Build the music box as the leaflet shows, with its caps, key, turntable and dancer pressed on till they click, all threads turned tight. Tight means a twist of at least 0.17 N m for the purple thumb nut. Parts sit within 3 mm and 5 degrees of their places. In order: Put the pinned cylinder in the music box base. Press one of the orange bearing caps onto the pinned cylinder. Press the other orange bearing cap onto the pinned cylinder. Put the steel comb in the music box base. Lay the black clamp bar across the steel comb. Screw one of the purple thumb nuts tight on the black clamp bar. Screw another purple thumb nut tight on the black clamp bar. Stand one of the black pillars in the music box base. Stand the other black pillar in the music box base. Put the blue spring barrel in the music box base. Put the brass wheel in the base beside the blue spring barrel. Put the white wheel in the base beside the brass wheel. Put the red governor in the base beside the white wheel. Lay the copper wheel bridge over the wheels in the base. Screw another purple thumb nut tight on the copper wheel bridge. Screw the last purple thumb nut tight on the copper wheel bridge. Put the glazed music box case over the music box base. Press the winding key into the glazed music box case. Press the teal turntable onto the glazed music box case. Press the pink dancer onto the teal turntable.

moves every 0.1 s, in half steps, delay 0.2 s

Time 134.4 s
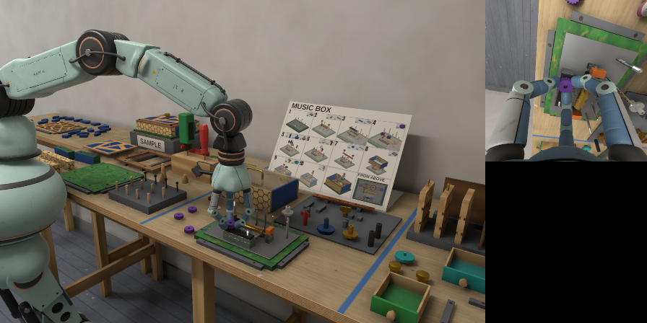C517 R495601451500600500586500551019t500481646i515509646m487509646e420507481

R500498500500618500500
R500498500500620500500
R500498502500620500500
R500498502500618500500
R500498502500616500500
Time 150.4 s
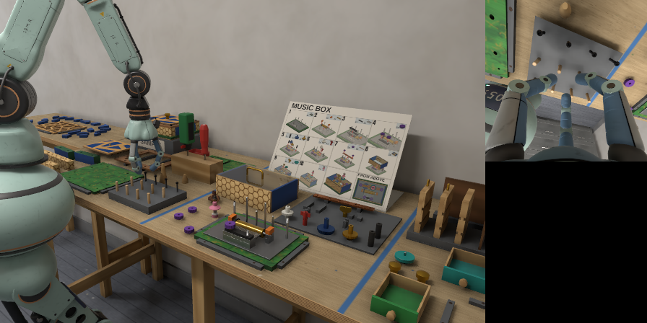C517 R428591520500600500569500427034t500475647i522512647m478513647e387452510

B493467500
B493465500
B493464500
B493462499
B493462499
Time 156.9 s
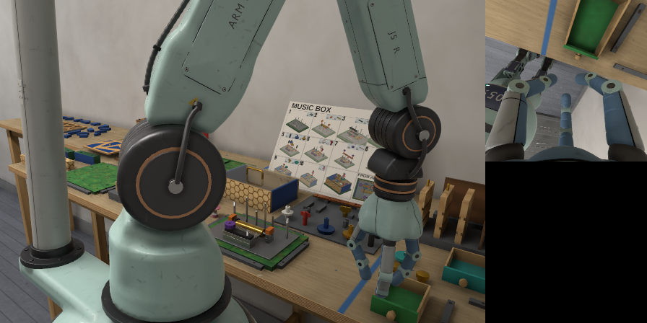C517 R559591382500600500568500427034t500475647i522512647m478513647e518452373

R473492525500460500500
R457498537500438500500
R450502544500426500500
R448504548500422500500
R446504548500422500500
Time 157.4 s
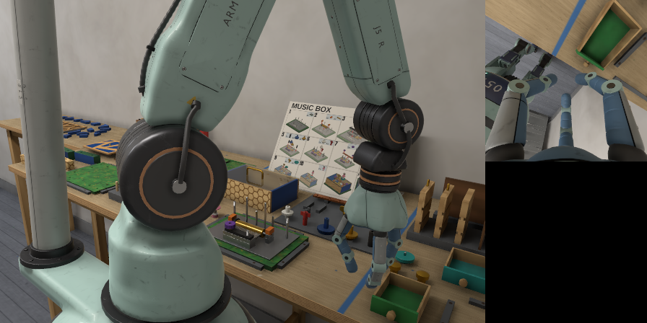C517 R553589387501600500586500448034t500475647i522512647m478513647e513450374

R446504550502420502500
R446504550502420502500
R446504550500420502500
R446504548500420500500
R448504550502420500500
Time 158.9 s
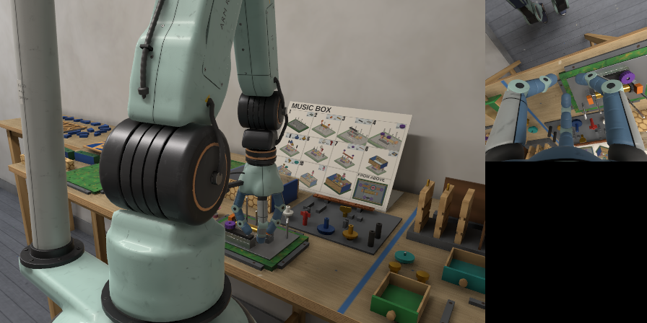C517 R510593427501600500486500599034t500475647i522512647m478513647e496451393

R446504548502422502500
R448504548500422500500
R448504550500420500500
R448504548500422502500
R446504550500420502500
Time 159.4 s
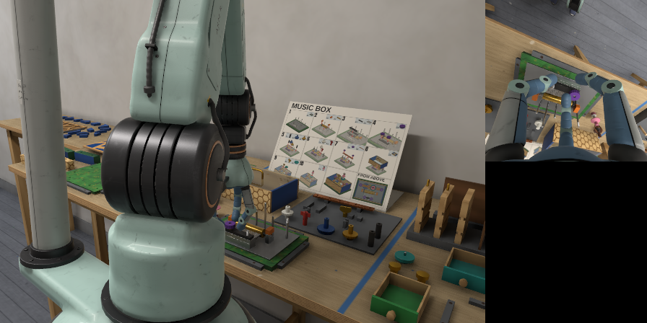C517 R495594440501600500422501563034t500475647i522512647m478513647e490454401

R446504550500418502500
R446504550500420500500
R446504550500420500500
R448504548500422502500
R452504545500426502500
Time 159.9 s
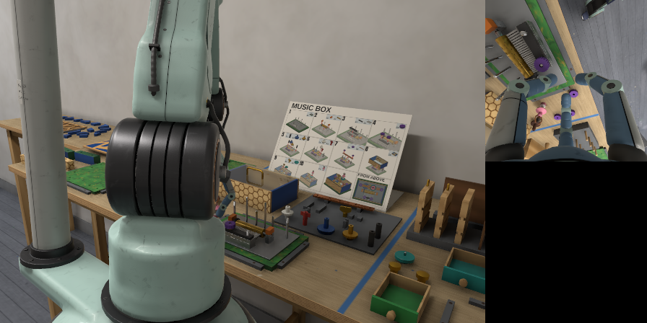C517 R480595454501600500400501494034t500475647i522512647m478513647e483458409

R461504536500440502500
R473506525502458500500
R484510514502476500500
R493512507500490502500
hold
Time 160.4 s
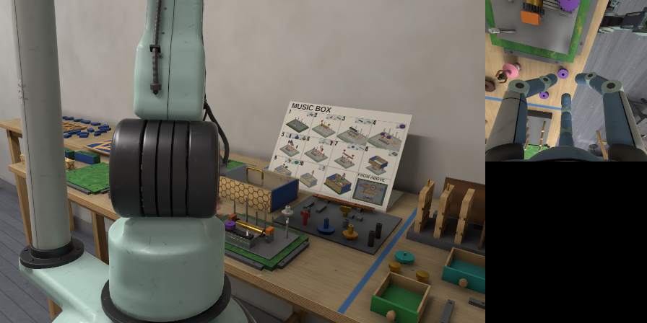C517 R469596464501600500422501438034t500475647i522512647m478513647e477462415

R500504500500500500500
hold
hold
hold
R500512502
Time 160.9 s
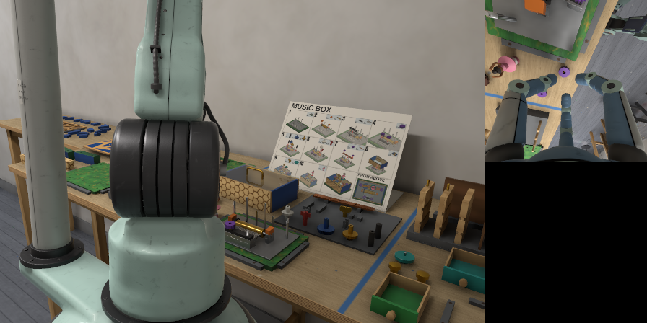C517 R468598465501600500424501434034t500475647i522512647m478513647e476464417

R500528504
R499544506502500502500
R499550506
R500544504
R500532502
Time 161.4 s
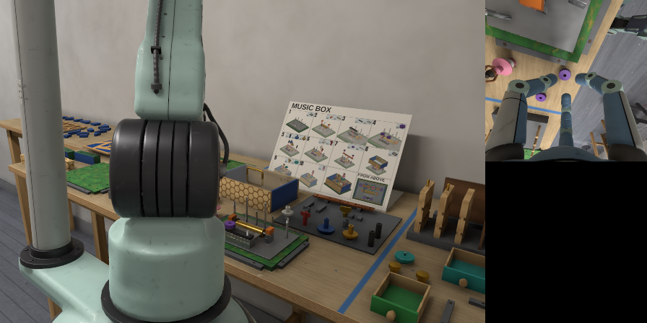C517 R468603466500600500424500434034t500475647i522512647m478513647e476467420

R500524500
R500518500
R500510500
hold
hold
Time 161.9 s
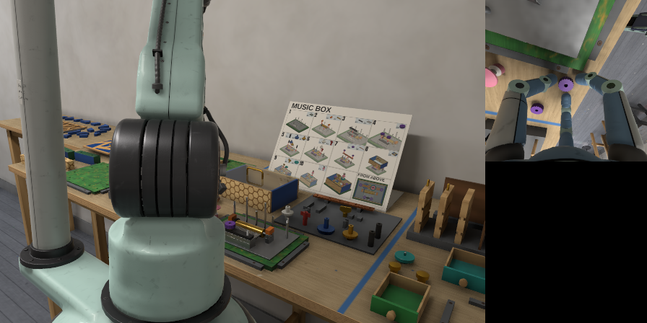C517 R468612466500600501424500434034t500475647i522512647m478513647e475472426

hold
Rt500505500i496498500m505497500
hold
Rt500505500i496498500m505497500
Rt500505500i495498500m505497500
Rt500505500i496498500m505497500
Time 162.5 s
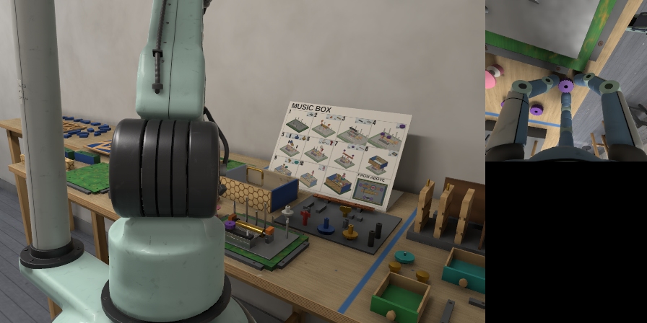C517 R468612466500600501424500435027t500479647i519511647m482511647e475473426

Rt500503500i495497500m503498500
Rt500504498i494496497m507496496
Rt500509495i488493493m513492492
Rt500513493i483490490m518490489
Ri484491490m517491490
hold
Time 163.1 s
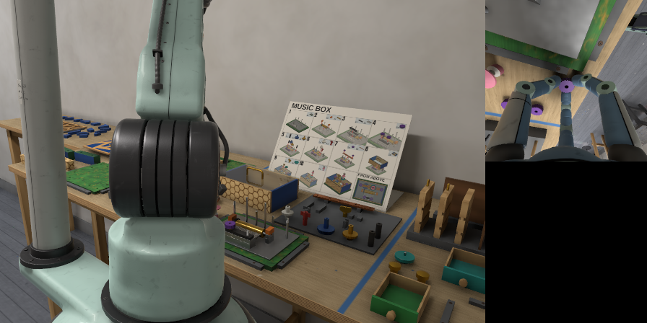C517 R468612466500600501424500435020t500482647i517509647m485509647e475473426

hold
Ri484492491
hold
hold
R500482500
R500462500
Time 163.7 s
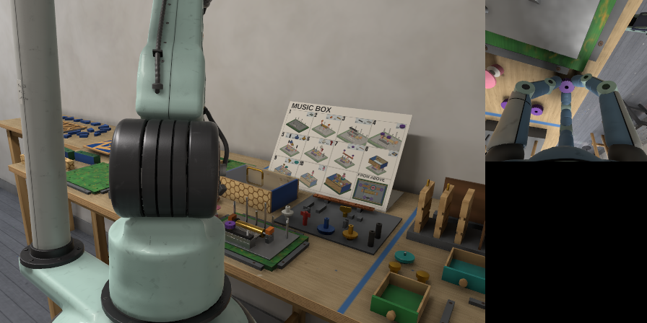C517 R468612466500600501424500435019t500483646i516509646m485509646e475473426

R502440498
R507430495500498500500
R526442483500492500500
R550464470498486500500
R572474458498480500500
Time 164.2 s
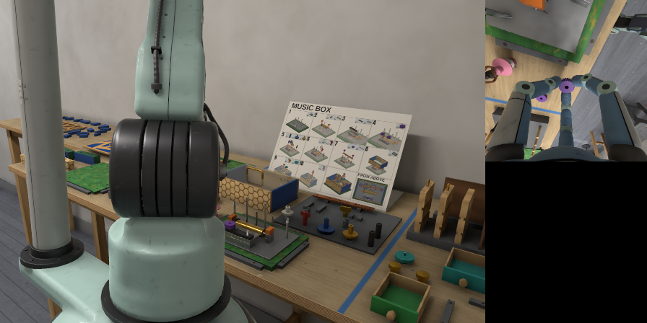C517 R468601466500600501425501434019t500483646i516509646m485509646e476465418

R585480450500476500500
R592480443500474500500
R591482445498476498500
R581486451498478498500
R567494460500480498500i483493492m516491491
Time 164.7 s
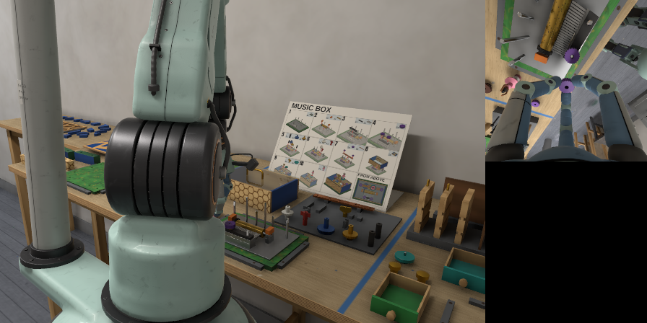C517 R487593454499600501438500421019t500483646i516509646m485509646e487457407

R550508470500486498500
R533522480498492498500
R515528492
R504526497
R502516498
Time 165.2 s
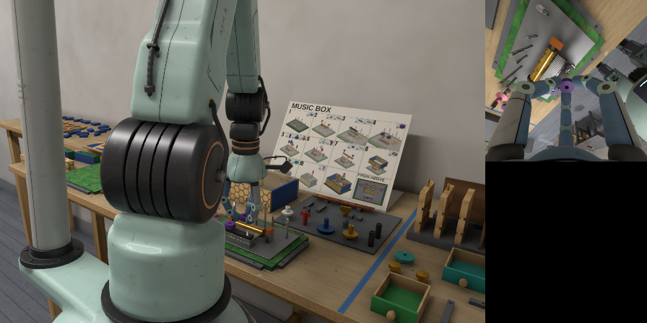C517 R504594444501600501451501413019t500483646i516510646m485508646e495456403

hold
hold
hold
hold
R502506502500500502500
R503510504
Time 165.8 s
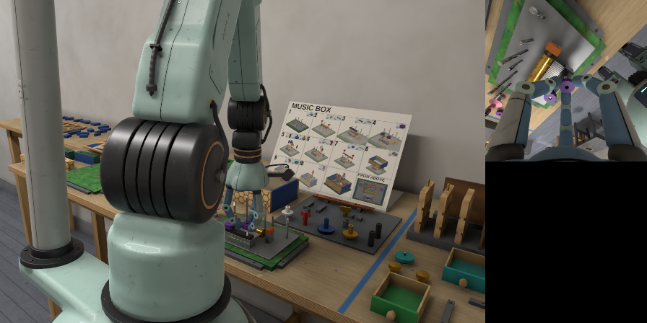C517 R505597444501600500451501413019t500483646i516510646m485508646e495457405

R501512504500500502500
R500512502
R500512500
R500510500
hold
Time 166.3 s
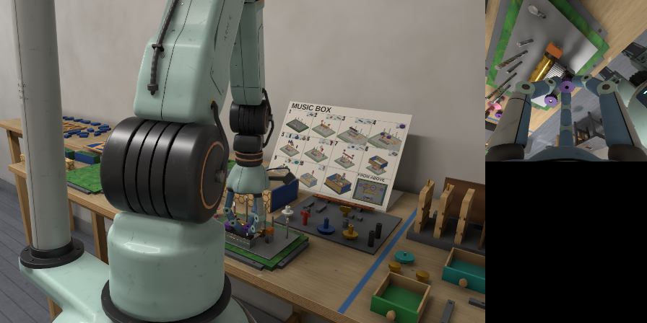C517 R505600444500600500451500413019t500483646i516510646m485508646e496459407

Ri484491491m517492491
hold
hold
R498502498500544500500
R498504498500590500500
R498502498500608500500
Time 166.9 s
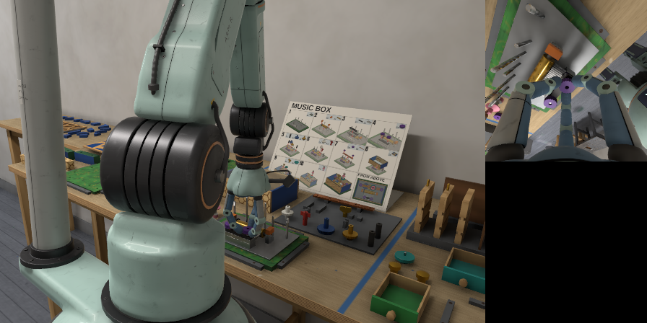C517 R505601444500600500448500415019t500483646i517509646m486509646e497459408

R496502498500612500500
R496502498500612500500i482494491m515491491
R498502500498612500500
R498502500498612502500
R498502500498610500500
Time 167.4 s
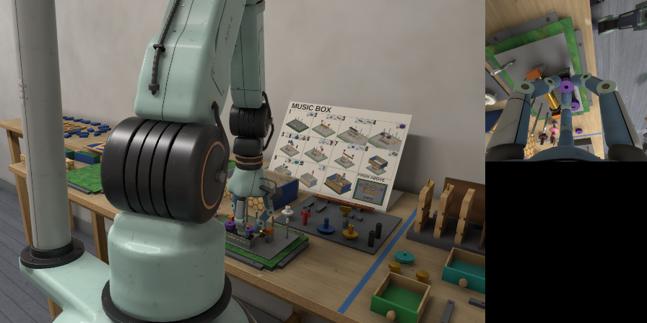C517 R505601444500600501400500498019t500482646i517508646m486508646e496459408

R498502500500612500500
R496502501500610500500
R498502502500612500500
R498502502500610502500i484495492
R498502502500610502500
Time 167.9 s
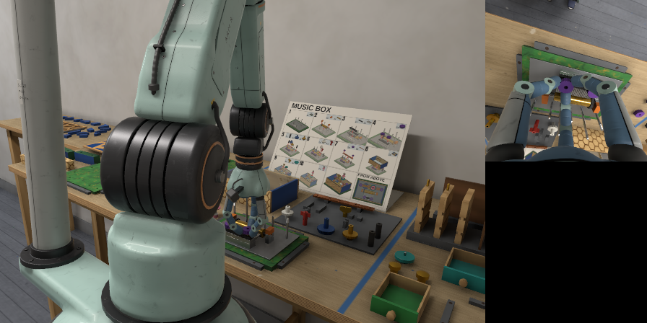C517 R505601444500600501446499584019t500482646i516508646m485508646e496459408

R500502502498610500500
R500502502498612500500
R500502502500610500500
R500502502500612500500
R500502502500610500500
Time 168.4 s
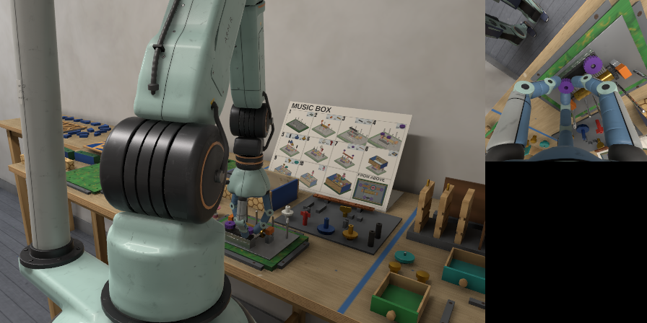C517 R505601444500600500544500590019t500483646i515509646m484508646e497459408

R500502502500610500500i485493492m517493491
R500502502500610500500
R500502500500612500500
R500502500500612500500
R500500500500610500500
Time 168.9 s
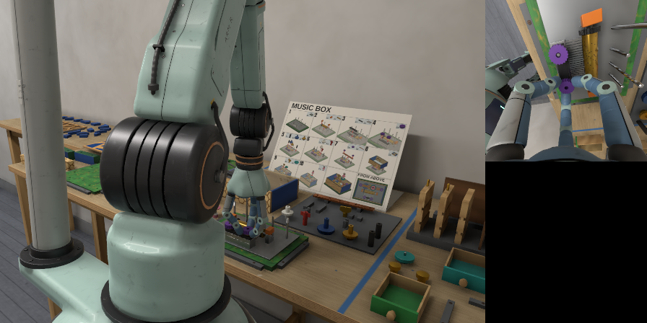C517 R505601444499600500600501499019t500483646i516509646m485509646e497459408

R502500500500612500500
R500502500498612500500
R500502500498610500500
R500502498498610500500
R500500498500602500500
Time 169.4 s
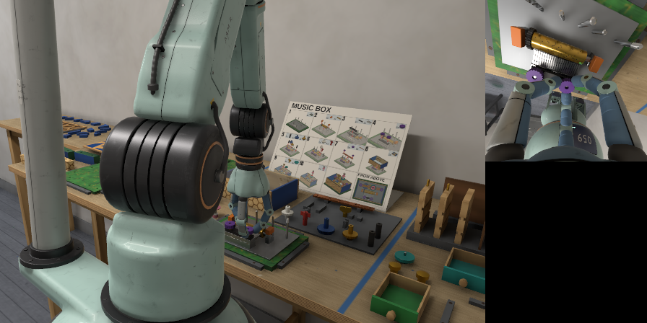C517 R505601444499600500550501414019t500483646i516509646m485509646e497459408

R500500498500564500500
R500502498500526500500
Ri483494492m516491491
hold
Rt500509496i487495494m512493494
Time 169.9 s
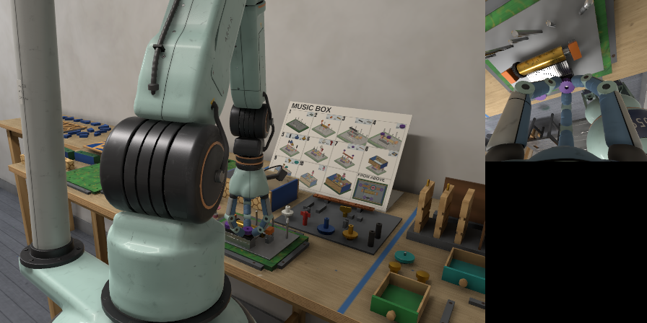C517 R505601444499600501503501400019t500483646i516509646m485509646e497459408

R500500498498498500500t500503498i496498498m504498498
R500500498498496500500t500499500i501500500m499501500
R500502498500496500500t500497500i503502500m498502500
R500502498500490500500t500496500i504502500m497503500
R500500500500450500500i503502500
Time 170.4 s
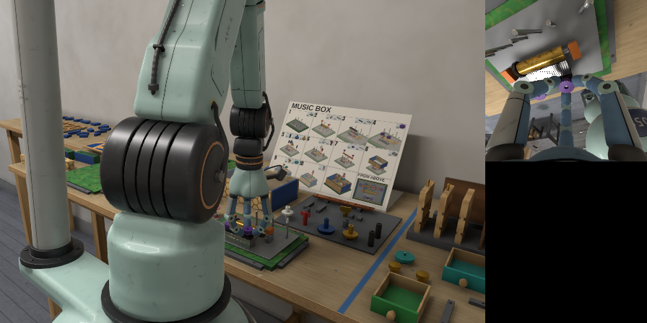C517 R505601444499600500504500400022t500481646i518509646m484509646e497459408

R500498502502406500500i501500500
R500498502502386500500t500499500i500501500m498501500
R502498500502382500500t500499500
R502500500500382500500m498500500
R500500500500382500500t500499500
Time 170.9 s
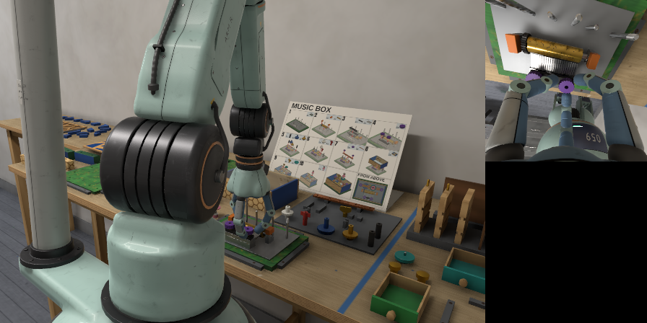C517 R505601444499600501567501426029t500477646i520511646m481512646e497459408

R500500502502380500500
R500500502502382500500
R500500502500384500500
R500500502500384500500
R500500500502382500500
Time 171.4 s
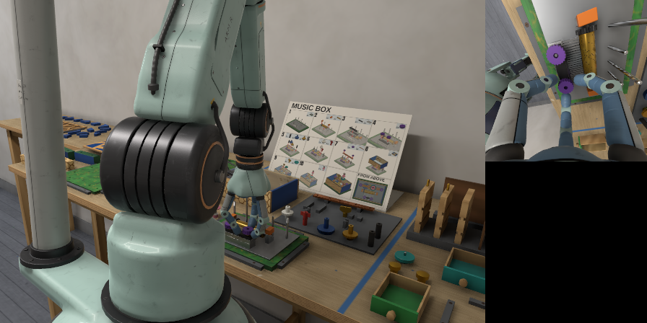C517 R505601444500600501596500526031t500476646i520511646m479512646e497459408

R500500500502382500500
R498500500500382500500
R498500500500382500500
R500500502500384500500
R500500500500382500500
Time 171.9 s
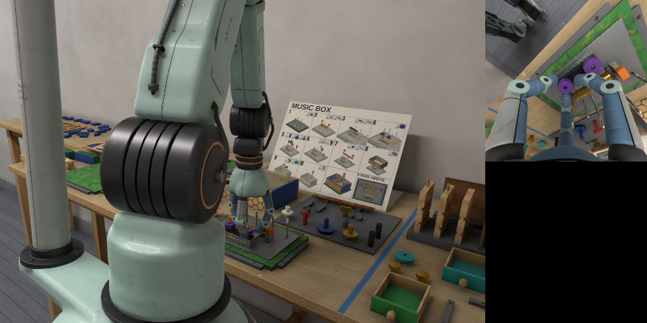C517 R505601444499600501520499598031t500476646i520511646m479512646e497459408

R498500500500382500500
R498500500502382500500
R500500500502382500500
R500500498500382500500
R500500498500382500500
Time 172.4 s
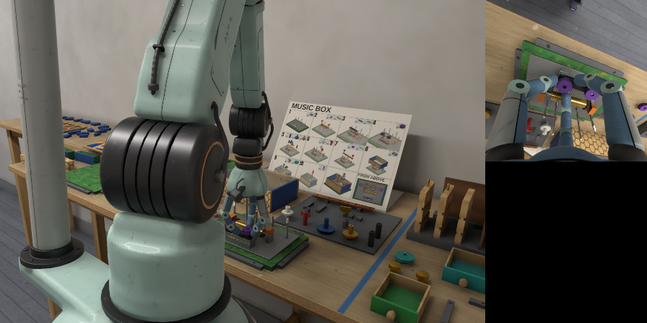C517 R505601444499600501423499563031t500476646i520511646m479512646e496459408

R500500500502382500500
R500500500502382500500
R500502498500382500500
R500502498500382500500
R500502500502390500500
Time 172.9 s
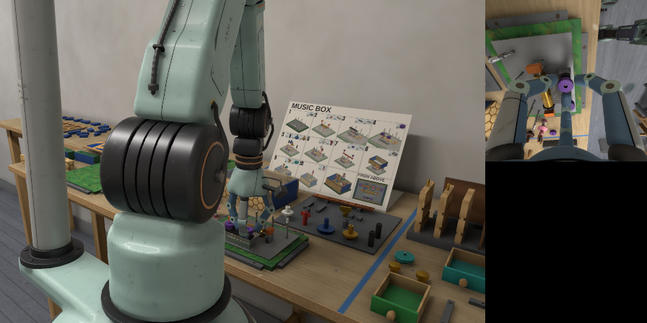C517 R505601444499600501408499460031t500476646i520511646m479512646e497459408

R500500500502430500500
hold
hold
hold
Rt500504500i497498500m504498500
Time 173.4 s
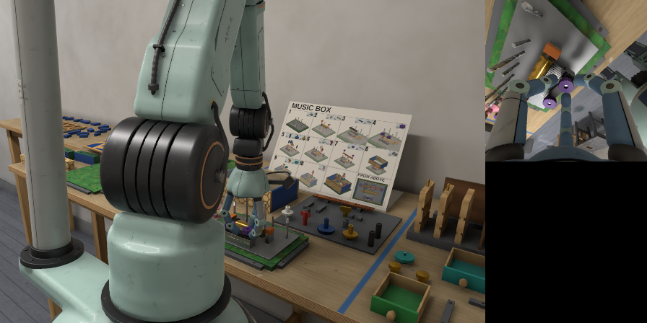C517 R505601444499600501450500413031t500476646i520511646m479512646e497459408

R500500500500502500500
Rt500504500m504498500
R500500500500502500500t500504500i497498500m504498500
R500500500500502500500t500499500i497498500m504498500
R500500500500510500500i501501500m504498500
R500500500500550500500t500501500i499500500m501499500
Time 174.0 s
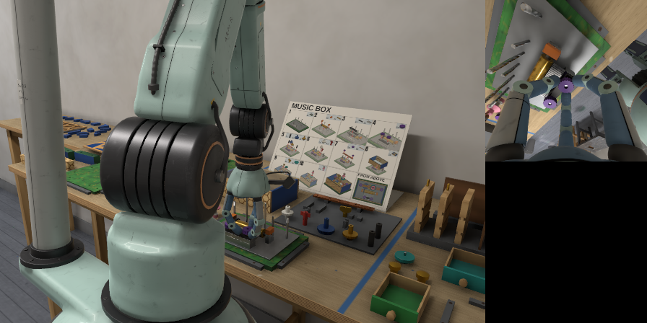C517 R505601444499600501449500414023t500480647i517510646m484509647e497459408

R500500500498594500500t500509497i491495496m508495495
R500500500498614500500t500514494i484491492m515491491
R500502500498618500500t500518491i479488487m521487486
R500500500500616500500i480489488
R498500500500618500500m519488487
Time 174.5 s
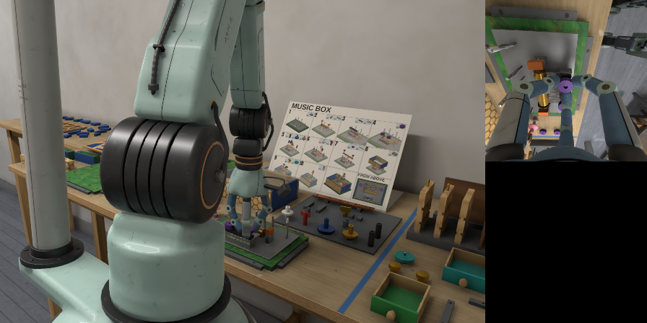C517 R505601444499600501406500466019t500481646i516509646m487509646e497459408

R498500500498618500500m519488488
R500498500498618500500
R498498500498618500500
R498500500500620500500
R498500500500618500500
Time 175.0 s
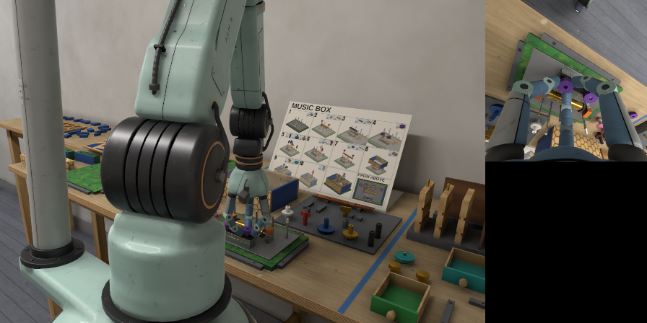C517 R505601444500600500435500576018t500481646i515509645m487508646e497460409

R498498500500616500500
R498498500500618502500
R498500500500618502500i483488489m520488487
R498500500498618500500
R498498500498620500500
